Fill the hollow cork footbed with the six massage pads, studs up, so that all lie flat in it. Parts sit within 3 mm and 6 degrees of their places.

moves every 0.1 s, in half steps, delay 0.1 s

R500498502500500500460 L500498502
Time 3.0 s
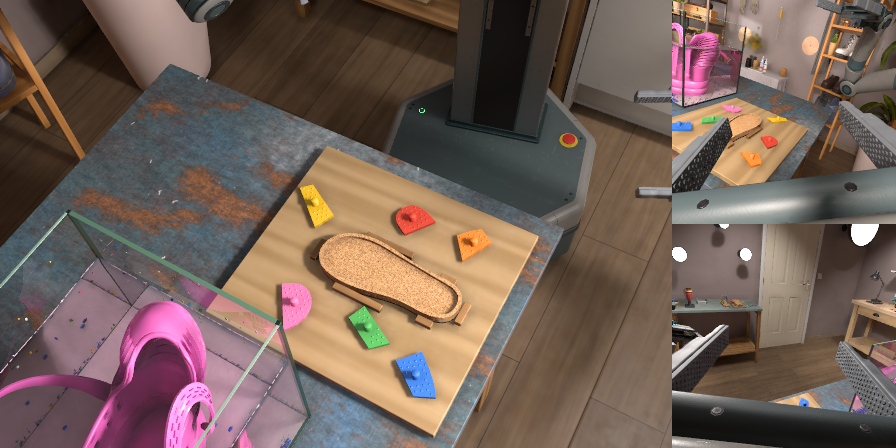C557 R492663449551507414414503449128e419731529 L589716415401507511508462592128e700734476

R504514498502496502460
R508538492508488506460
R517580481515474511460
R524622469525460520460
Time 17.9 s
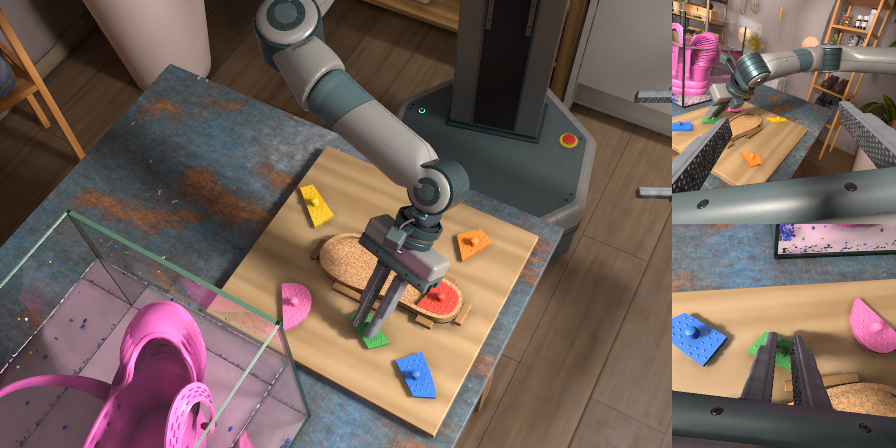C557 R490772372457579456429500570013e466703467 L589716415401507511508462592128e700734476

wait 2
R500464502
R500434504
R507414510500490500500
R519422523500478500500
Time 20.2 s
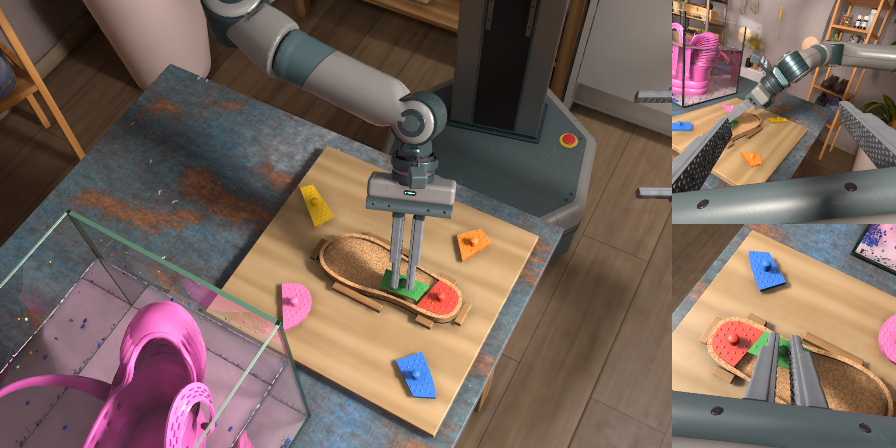C557 R506766387489579440402500519012e446698478 L589716415401507511508462592128e700734476

R498510500
R500510500
R500508498
R500506498
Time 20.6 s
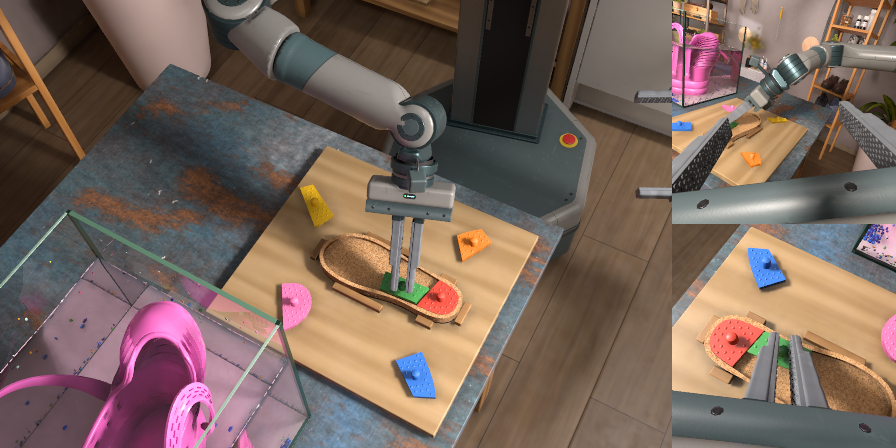C557 R505767387488579440402500519012e446699478 L589716415401507511508462592128e700734476

R500504498
hold
hold
hold
R498498502500500500510
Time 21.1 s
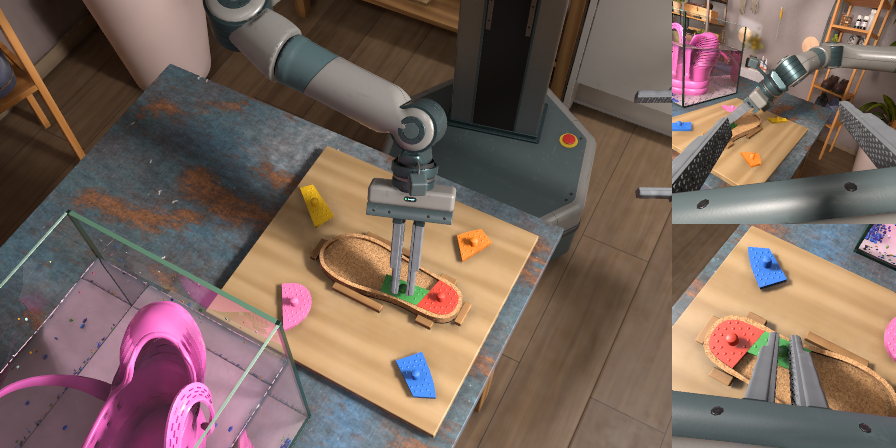C557 R506768387489579440402500519012e446700478 L589716415401507511508462592128e700734476

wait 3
R500498502
hold
hold
R500480502
R494462502498502500513
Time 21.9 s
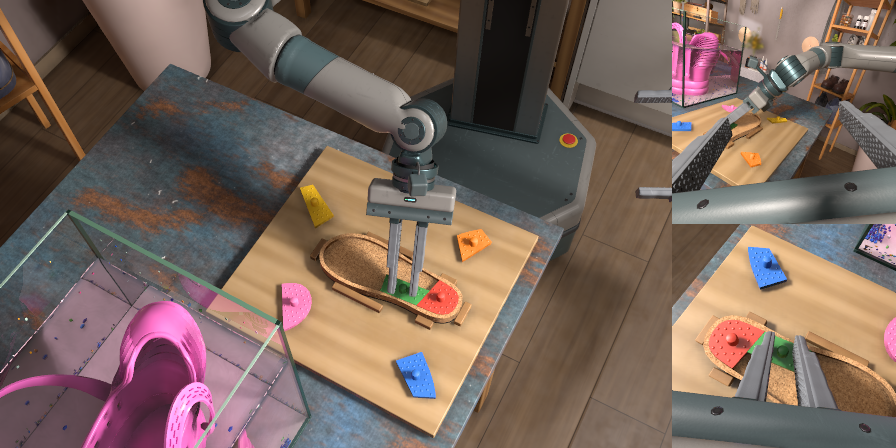C557 R506768386488579440402500519022e446700478 L589716415401507511508462592128e700734476

R472452502498514500500
R442456502500528500500e492474502
R398468504500552500500e492482504
R357480505500574500500e494490504
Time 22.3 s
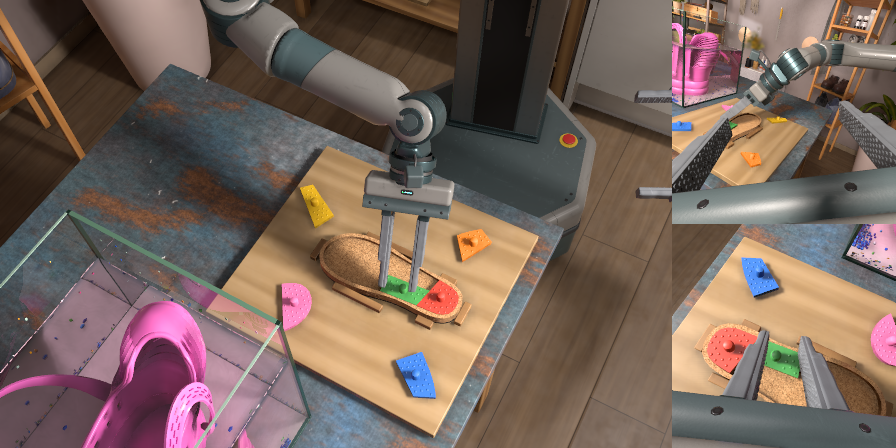C557 R503763386485579440403500524035e445697478 L589716415401507511508462592128e700734476

R331494508500588500500e498502502
R325508509500592500500e504510498
R347522511500580502500
R381530511498564502500
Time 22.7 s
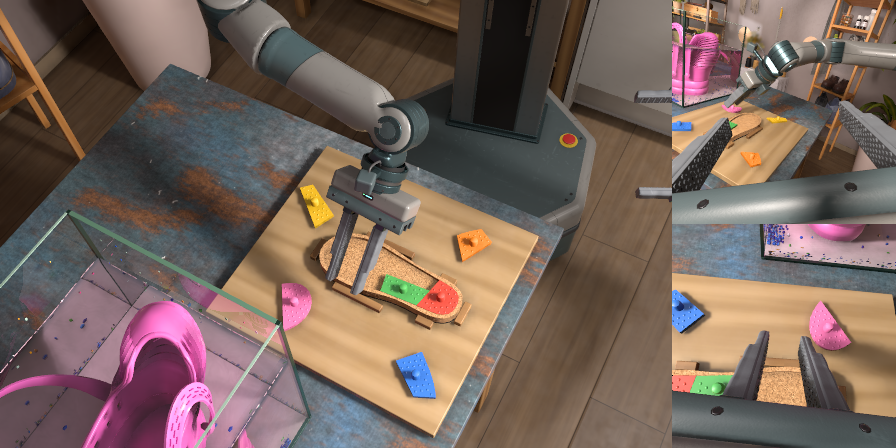C557 R476761387460579454425500566035e444697479 L589716415401507511508462592128e700734476

R425526508498540502500
R462514506
hold
hold
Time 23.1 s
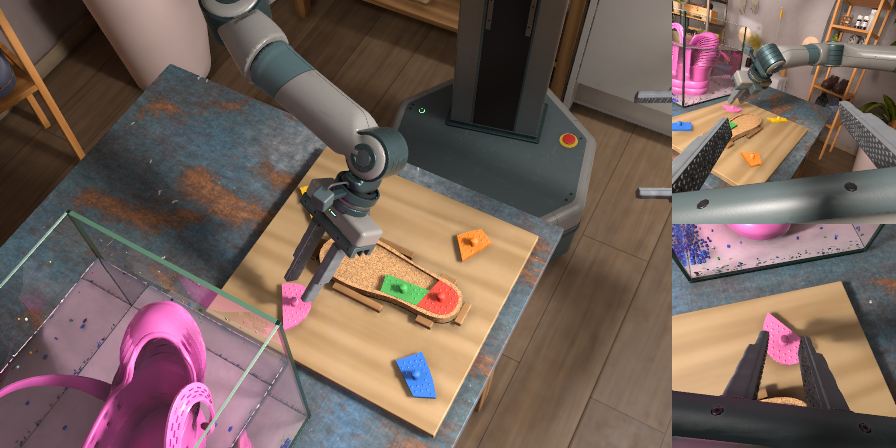C557 R464765388450579464441500581035e445699478 L589716415401507511508462592128e700734476

hold
hold
R487520491
R477538483502502500500
R475542482
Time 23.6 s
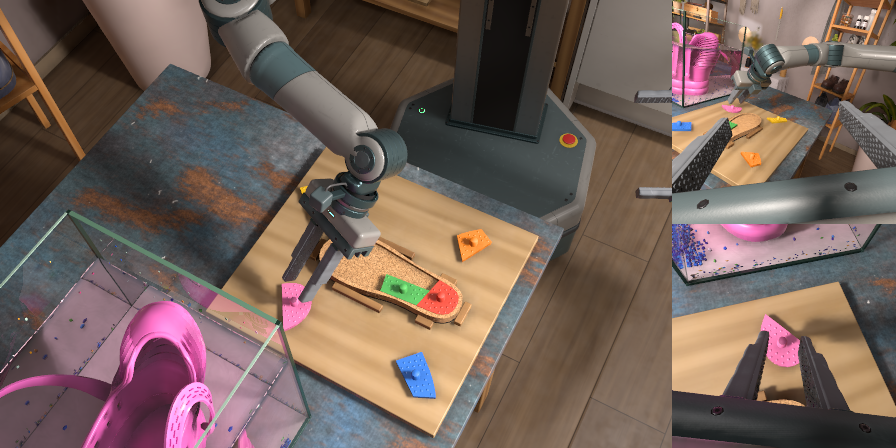C557 R463766387450579464442500581035e445699478 L589716415401507511508462592128e700734476

R481532487
hold
R494504500498500500464
hold
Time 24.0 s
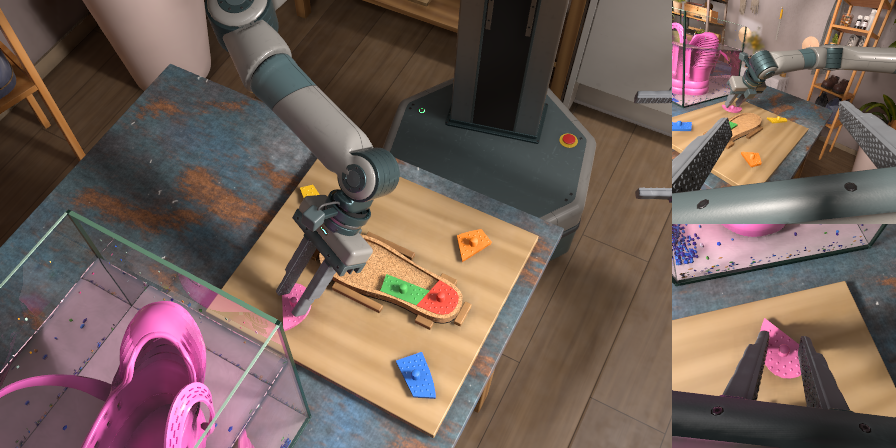C557 R460772385449579465443499582032e447702478 L589716415401507511508462592128e700734476

hold
hold
hold
hold
R498466502
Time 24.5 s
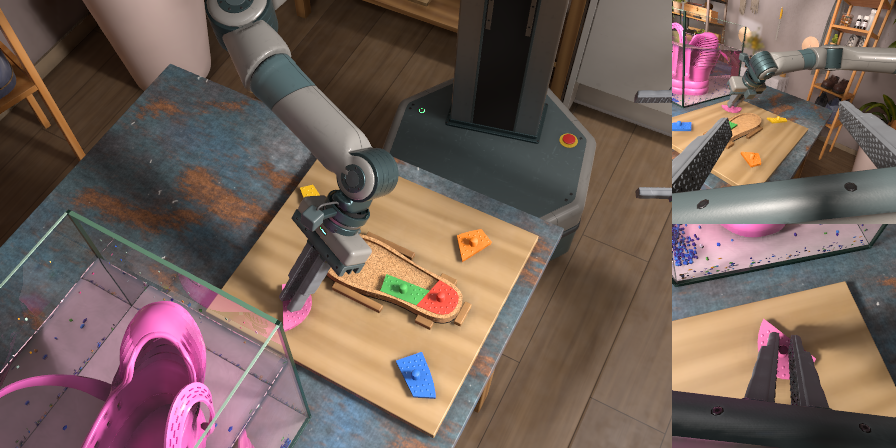C557 R460772385450579465442500582012e447702478 L589716415401507511508462592128e700734476

R500434504500498500500
R504414504500486500500
R509420509500472500500
R517442511500450500500
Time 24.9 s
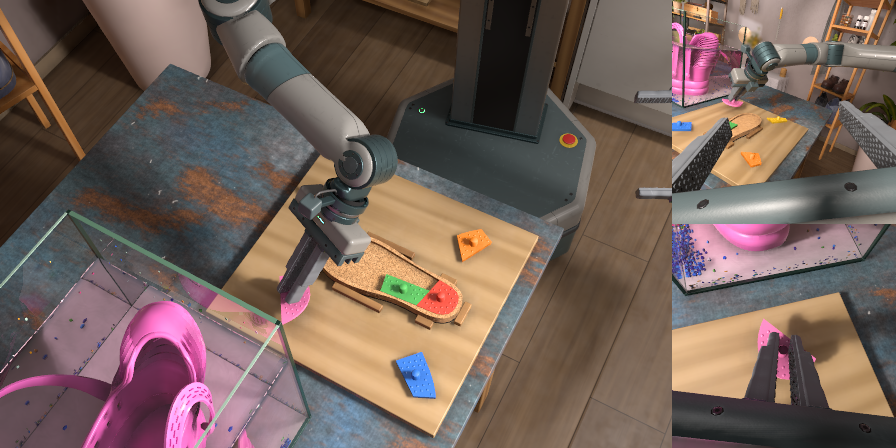C557 R461762385452579462438500578012e444697479 L589716415401507511508462592128e700734476

R523462515500430500500e424468560
R531478520500416500500
R535488524500410500500
R538496526500408498500
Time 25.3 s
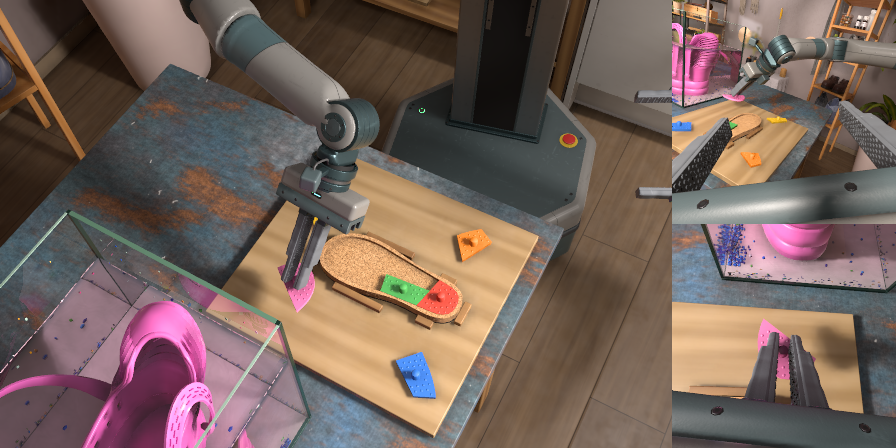C557 R464757387467578448415499553012e435693486 L589716415401507511508462592128e700734476

R540498528500406498500
R540498528500406498500e442484569
R540498530500406500500e452480559
R538498532500406500500e461474550
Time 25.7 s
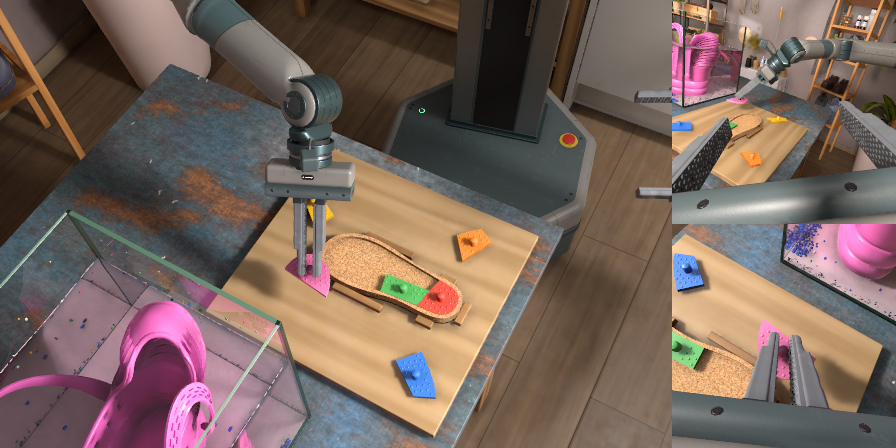C557 R471757391500579439400499499012e421690500 L589716415401507511508462592128e700734476

R538498534500408498500e472468536
R534498534500412498500
R532496532498416498500
R530494534498420498500
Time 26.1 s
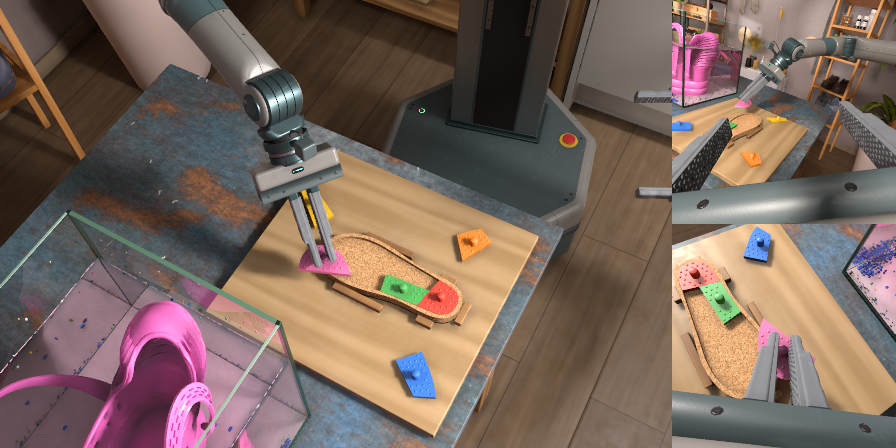C557 R477757396528579446412500453012e417686506 L589716415401507511508462592128e700734476

R530496536498418500500e504536498
R532498538500416500500
R534506542500410498500
R534512542500414498500
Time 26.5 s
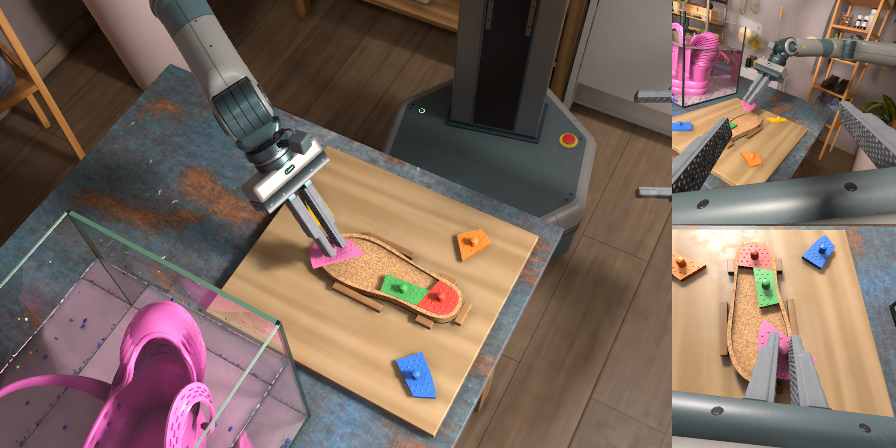C557 R481757401546579461436500423012e417690506 L589716415401507511508462592128e700734476

R528520536498428498500
R518526527498448498500
R509538517498470500500
R503538510
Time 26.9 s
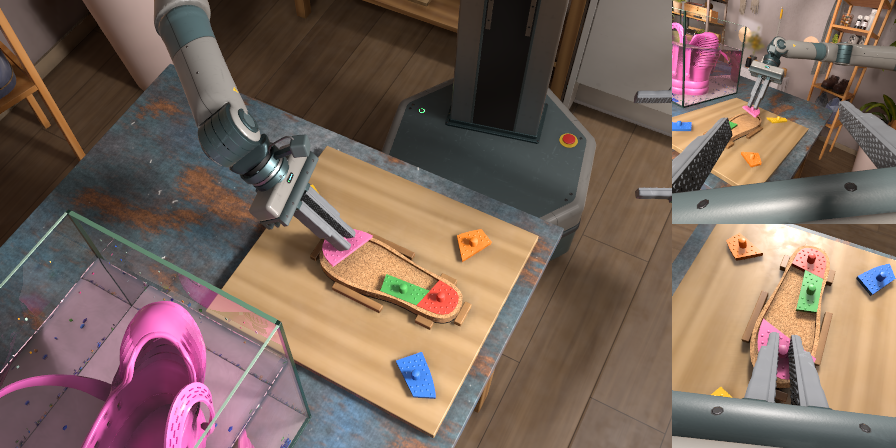C557 R485761406558579480468500405012e422696501 L589716415401507511508462592128e700734476

hold
R500512502
hold
R500500502
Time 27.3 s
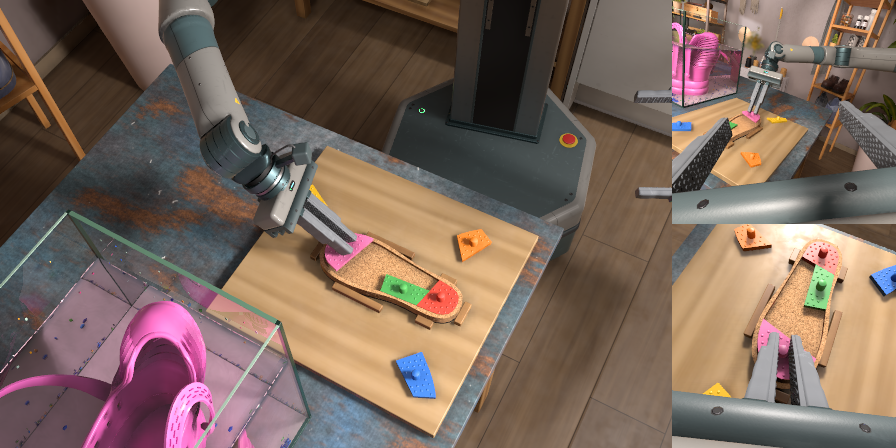C557 R485765407559579482472499404012e423700500 L589716415401507511508462592128e700734476

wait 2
R500500502
R500502502
R500506502
R500510502
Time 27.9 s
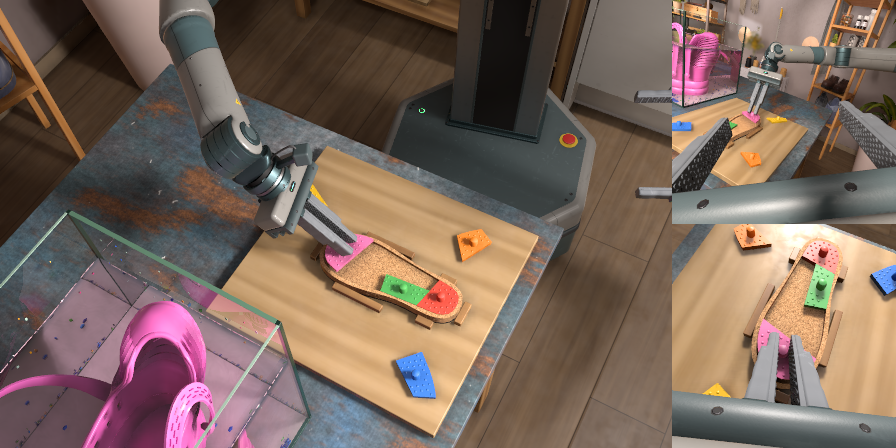C557 R485766407559579482472499404012e423700500 L589716415401507511508462592128e700734476

R498512504500498500500
R496510504500492500500
R494506506500488500500
R494504506500486500500
